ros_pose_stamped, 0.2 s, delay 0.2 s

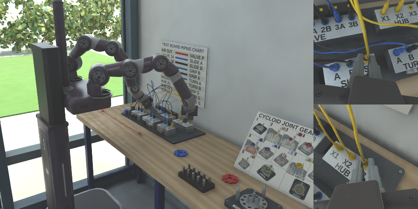R 612 -298 839, 51 46 -73, 68 -74 1, 11. L 483 -102 839, 59 -23 -77, -39 -92 -3, 12. Base. Camera -609 -1631 1517, 56 77 -31, 81 -58 1
right_pose: {position: {x: 0.6121, y: -0.2976, z: 0.8387}, orientation: {x: -0.865, y: -0.339, z: -0.345, w: 0.132}}
right_gripper: {position: 0.0114}
left_pose: {position: {x: 0.4835, y: -0.1022, z: 0.8391}, orientation: {x: 0.921, y: -0.192, z: 0.333, w: 0.056}}
left_gripper: {position: 0.0116}
base: {forward: 0.0000, left: 0.0000, turn_left: 0.000}

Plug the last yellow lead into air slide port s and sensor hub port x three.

right_pose: {position: {x: 0.6105, y: -0.2941, z: 0.8235}, orientation: {x: -0.866, y: -0.338, z: -0.342, w: 0.135}}
right_gripper: {position: 0.0004}
left_pose: {position: {x: 0.4832, y: -0.1018, z: 0.8245}, orientation: {x: 0.921, y: -0.188, z: 0.335, w: 0.065}}
left_gripper: {position: 0.0002}
